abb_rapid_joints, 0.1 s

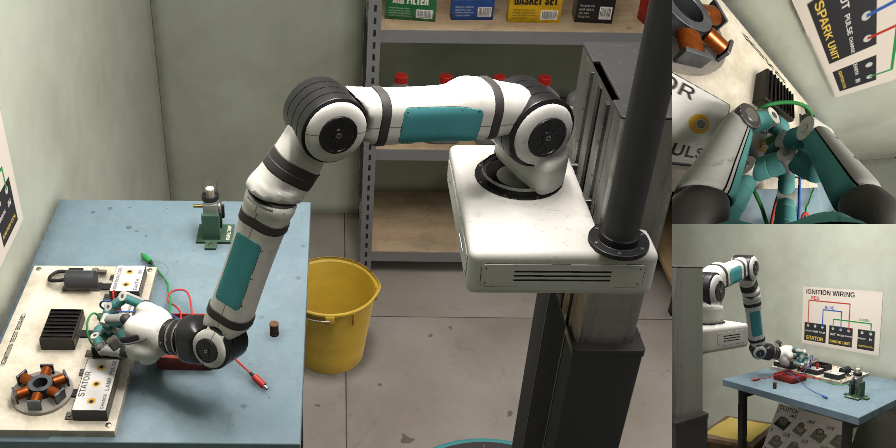R joints -23 72 87 54 -63 66, 771 105 69, 88 -41 -24, -39 -91 13, 9, tips 0 -5 137, -16 5 115, 7 14 134, -7 15 135, 20 8 90. Torso joints 808. Base. Camera 377 1340 1145, -1 -82 -57, -100 0 1
MoveAbsJ [-23.0,71.9,87.4,54.0,-63.0,65.6], vmax, fine, tool0;
g_MoveTo 8.9;
Set_thumb [0.0,-4.7,136.5];
Set_index [-15.6,4.6,115.0];
Set_middle [6.6,14.3,133.9];
Set_ring [-6.9,15.5,134.9];
Set_little [20.1,7.8,90.0];
Set_torso [807.8];
Set_base [0.0,0.0,0.0];

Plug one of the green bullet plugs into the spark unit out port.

MoveAbsJ [-23.1,72.3,87.3,54.0,-63.3,65.8], vmax, fine, tool0;
g_MoveTo 0.0;
Set_thumb [0.0,10.4,122.2];
Set_index [-21.1,7.0,105.7];
Set_middle [2.4,1.9,124.7];
Set_ring [-2.8,1.5,125.8];
Set_little [19.9,6.6,94.1];
